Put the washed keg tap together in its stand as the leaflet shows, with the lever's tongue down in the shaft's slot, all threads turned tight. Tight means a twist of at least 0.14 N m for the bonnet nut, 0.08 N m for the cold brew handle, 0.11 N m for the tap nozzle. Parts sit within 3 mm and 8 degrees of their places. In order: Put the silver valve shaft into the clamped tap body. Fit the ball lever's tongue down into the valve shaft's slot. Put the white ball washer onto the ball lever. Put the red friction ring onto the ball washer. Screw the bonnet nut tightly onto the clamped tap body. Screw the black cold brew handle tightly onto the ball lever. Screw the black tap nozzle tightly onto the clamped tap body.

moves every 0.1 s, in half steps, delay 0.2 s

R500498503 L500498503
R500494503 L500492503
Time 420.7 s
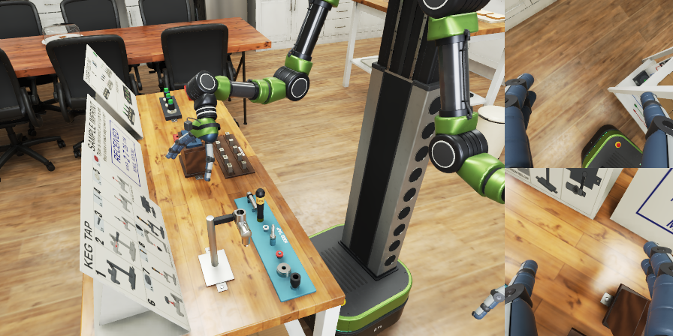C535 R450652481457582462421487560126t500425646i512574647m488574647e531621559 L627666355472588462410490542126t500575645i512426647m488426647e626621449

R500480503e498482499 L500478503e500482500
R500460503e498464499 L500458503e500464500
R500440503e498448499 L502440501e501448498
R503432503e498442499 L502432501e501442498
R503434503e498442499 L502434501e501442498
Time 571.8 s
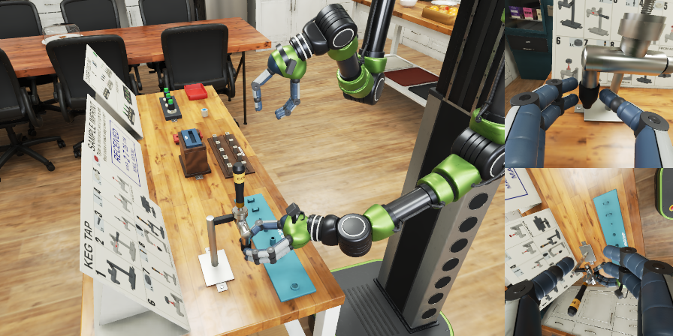C535 R508596459465593488593536504036t500473645i512526646m488525646e583607518 L494653400405518474473500596026t500522645i512478647m488480647e626608425

Lt500501501m500499500
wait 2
L514498499499506502500
L526498494499512502500
L527498471497520501500
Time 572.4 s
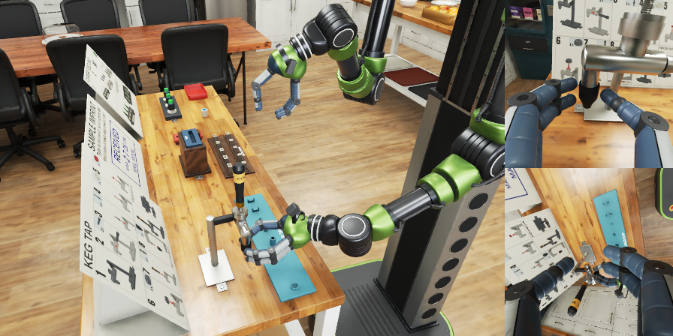C535 R508596459465593488593536504036t500473645i512526646m488525646e583607518 L494653400405518474474500596029t500523646i512477646m488477647e626608425

L517496452499526502500
L488498459499526502500
L460498481500520500500t500497499
L447498506500514500500t500492498
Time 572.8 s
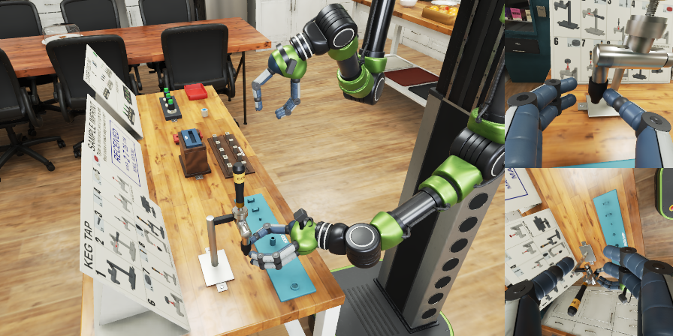C535 R508596459465593488593536504036t500473645i512526646m488525646e583607518 L497652396402517486486500599036t500531647i512477646m488477647e623608425

L449498523498510499500t500490498
L476498537500510500500t500488498
L510498549500510500500t500492498
L544498542500512500500t500499500
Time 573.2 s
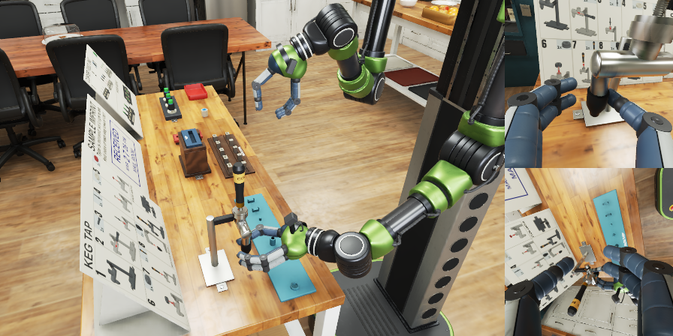C535 R508596459465593488593536504036t500473645i512526646m488525646e583607518 L490653398402517493493500600028t500523645i512477646m488477647e616608421

L562496524500512500500t500503501
L555496491500512500500
L540498464500512500500i500506499m500505499
L511498442500510500500i500507499
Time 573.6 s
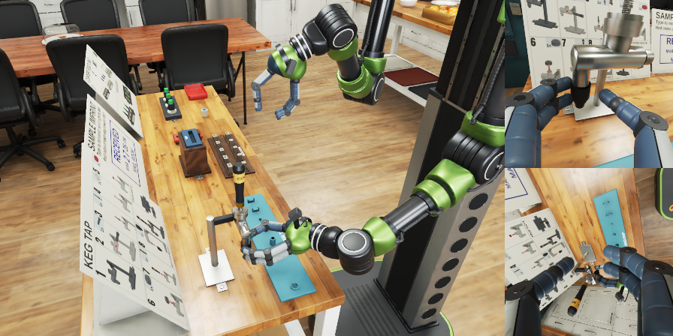C535 R508596459465593488593536504036t500473645i512526646m488525646e583607518 L497652402401517499499500600031t500522645i512473647m488475647e621608424

L485500435500510500500i500503500
L462500461500510500500i500501500
L446498494500510500500i500499500m500500499
L442496519498508499500
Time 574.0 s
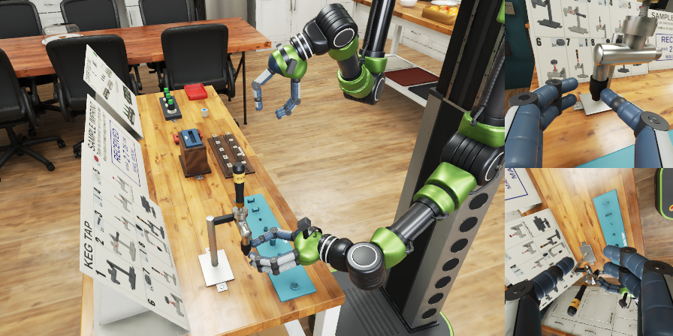C535 R508596459465593488593536504036t500473645i512526646m488525646e583607518 L498653394402517506506500600031t500526646i512478647m488478647e615608420

L444496533497508501500m500499500
L459496542497506501500t500499502
L492502544498508499500t500497501
L538504534500510500500
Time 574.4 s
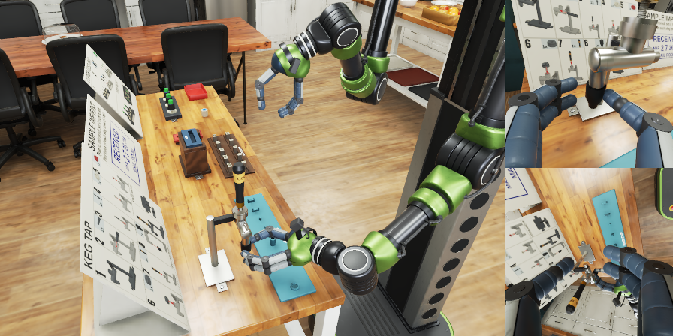C535 R509595459464593488593536504036t500473645i512526646m488525646e583607518 L492652398402516511512501599030t500525646i512478647m488477646e610607417

L566498513500510500500t500501500
L560494482499510502500t500501500
L539494462500510500500m500504499
L502496467500508500500i500507498
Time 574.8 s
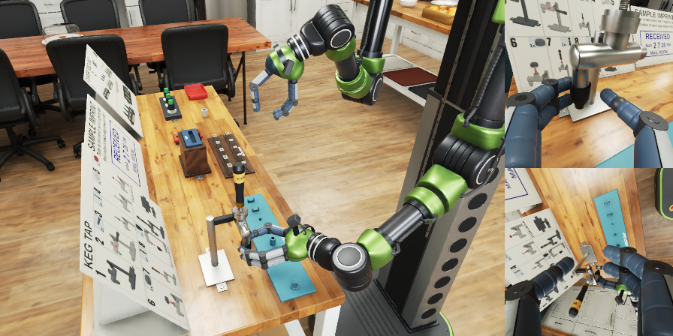C535 R508596459465593488593536504036t500473645i512526646m488525646e583607518 L497653401403517516517501599033t500524646i512472648m488475647e614608419

L472500480t500495500i500505500m500505500
L462500498t500494500i500505500m500505500
L467500507t500494500i500505500m500505500
Lt500499500i500505500m500505500
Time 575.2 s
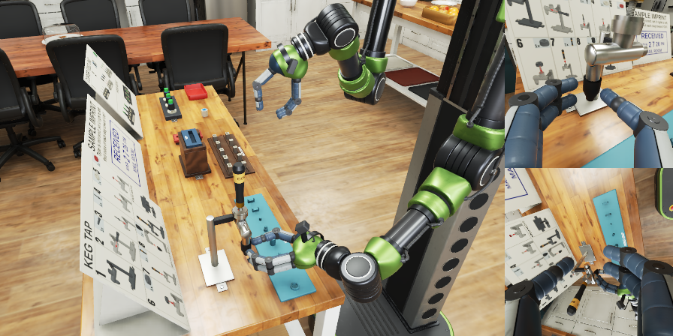C535 R508596459465593488593536504036t500473645i512526646m488525646e583607518 L496652397403517520520500598024t500521646i512480647m488480647e610607415

Lt500498499i500505500m500505500
Li500505500m500505500
Li500505500m500505500
Li500501500m500505500
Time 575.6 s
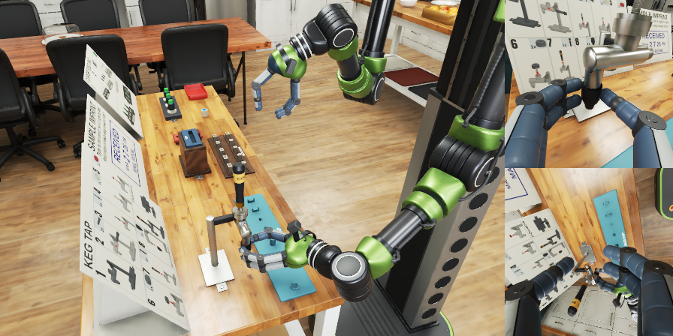C535 R508596459465593488593536504036t500473645i512526646m488525646e583607518 L494652398404517520520500598020t500522646i512485647m488485647e608607415

Li500501499m500501499
Lt500488496i500507497m500506497
Lt500480492i500513494m500512494
Lt500475489i500517493m500516493
hold
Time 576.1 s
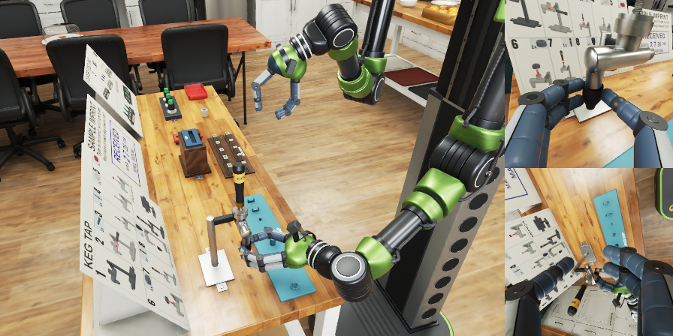C535 R508596459465593488593536504036t500473645i512526646m488525646e583607518 L494652398404517520520500598017t500522646i512486646m488488646e608607415

Lt500477490m500516493
hold
L500496500499498502500
L502496501499488502500
L501496503499476502500
L502496505500466500500
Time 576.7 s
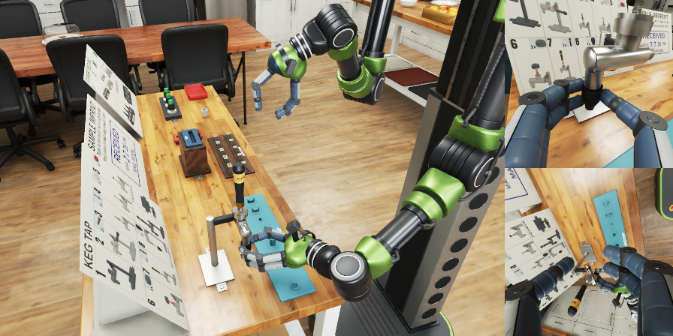C535 R508596459465593488593536504036t500473645i512526646m488525646e583607518 L493653398403517520520500598016t500520645i512487646m488488646e608607415

L502496505500458500500
L500496504502452501500
L500496504501450503500t500479492i500518492m500518492
L501496503501448503500
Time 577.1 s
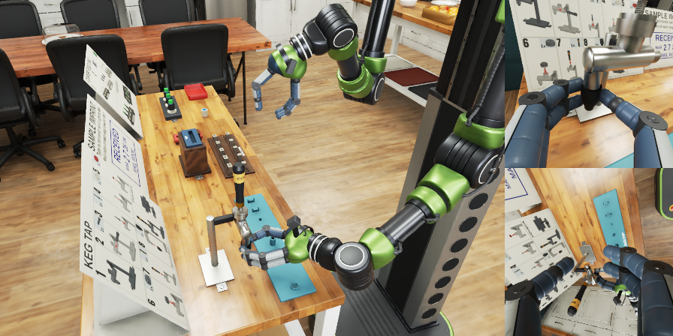C535 R508596459465593488593536504036t500473645i512526646m488525646e583607518 L493652399402517503503501600015t500519644i512486647m488487647e617608421

L501496503499452502500
L502496501500464500500t500481493i500520491m500520491
hold
hold
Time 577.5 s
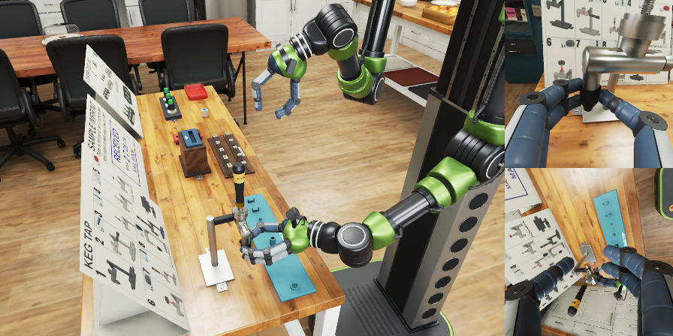C535 R508596459465593488593536504036t500473645i512526646m488525646e583607518 L493652399404517478478500598014t500518644i512487647m488486647e624608425

hold
hold
L505498498499498502500
hold
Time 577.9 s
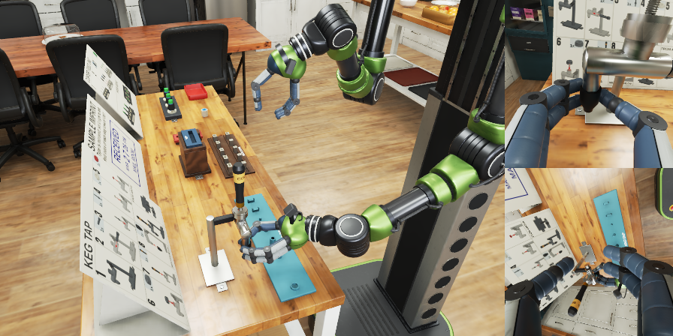C535 R508596459465593488593536504036t500473645i512526646m488525646e583607518 L493652399405517473472500596014t500518644i512487647m488487647e625608425

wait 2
L502498501500500500500
hold
Lt500482494
hold
L502498501500500500500
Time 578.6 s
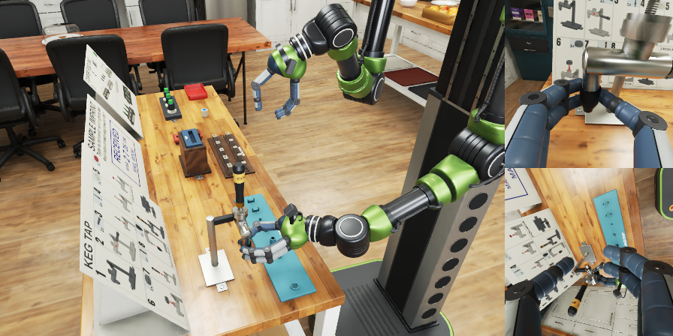C535 R508596459465593488593536504036t500473645i512526646m488525646e583607518 L493652399405517473473500596014t500518644i512487647m488487647e625608425

hold
hold
hold
Lt500483494i500518491
